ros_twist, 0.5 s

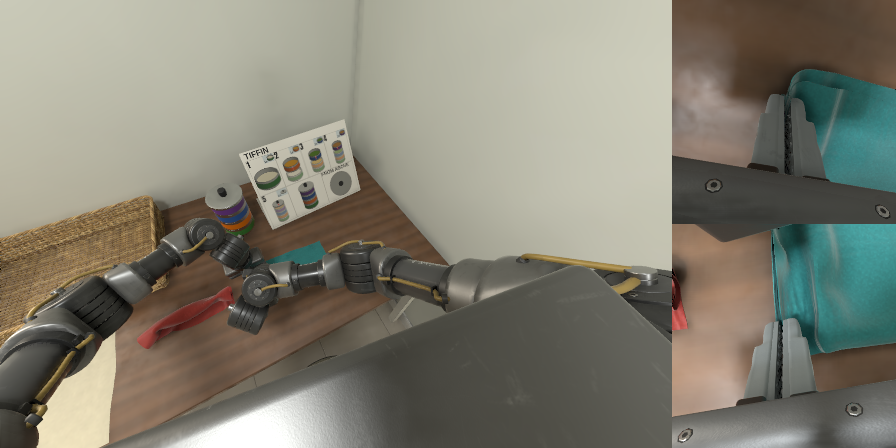R 430 124 30, 52 3 -86, 15 -99 5, 2. L 529 132 27, 18 -4 -98, 15 -99 7, 3. Base. Camera 121 -23 756, 56 -19 -81, -32 -95 0

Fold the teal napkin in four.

right_twist: {linear: {x: 0.008, y: -0.072, z: 0.099}, angular: {x: 0.04, y: 0.01, z: 0.00}}
right_gripper: {position: 0.004}
left_twist: {linear: {x: 0.009, y: -0.064, z: 0.096}, angular: {x: -0.05, y: 0.00, z: 0.00}}
left_gripper: {position: 0.004}
cmd_vel: {linear: {x: 0.000, y: 0.000}, angular: {z: 0.000}}
